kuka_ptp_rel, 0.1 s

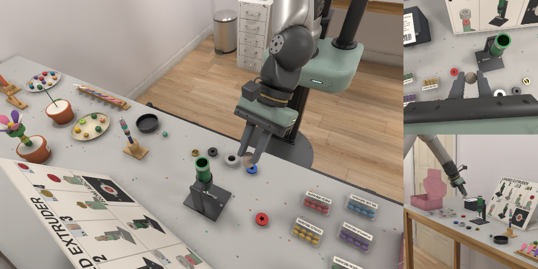R joints 9 28 25 106 -52 28 -117, 639 76 181, 51 -8 -85, -16 -99 0, 22. Torso joints 505. Camera 946 191 611, -53 -41 -74, -52 85 -9

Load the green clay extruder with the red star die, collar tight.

PTP_REL {A1 4.16, A2 0.34, A3 2.77, A4 -1.55, A5 2.77, A6 0.55, A7 -6.60}
GRIP(19.0)
